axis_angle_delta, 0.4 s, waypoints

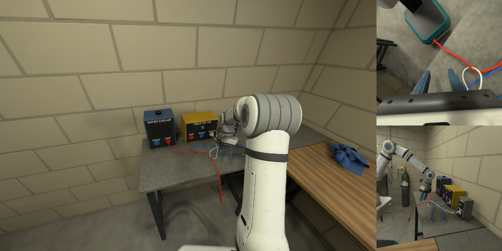R 533 -41 947, -24 -3 -97, 54 82 -16, 41. Base. Camera 13 153 1488, 84 3 -54, 4 -100 0

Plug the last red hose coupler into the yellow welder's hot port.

position: -8.7 6.0 0.1; rotation: -0.95 -0.26 -0.17 24.2; gripper: 4.7
base: 0.0 0.0 0.0
